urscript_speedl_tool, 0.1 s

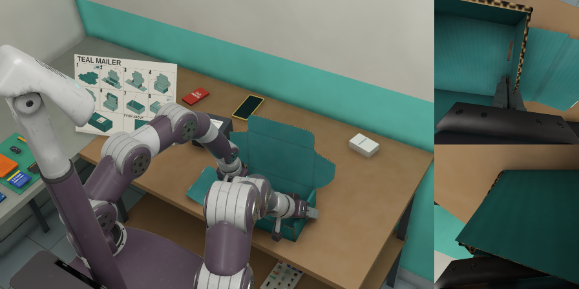R 141 1280 1011, 57 74 35, -80 40 46, 36. L -71 1292 1138, 10 98 16, -85 0 53, 7. Base. Camera 1311, -8 69 72, 99 11 0

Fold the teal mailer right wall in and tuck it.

speedl(in_tool([0.001, -0.001, 0.005, -0.09, -0.04, 0.08]), a=5) # right
rq_move(167) # right
speedl(in_tool([0.003, 0.001, 0.009, 0.00, 0.00, 0.00]), a=5) # left
rq_move(255) # left
set_base([0.000, 0.000, 0.00])
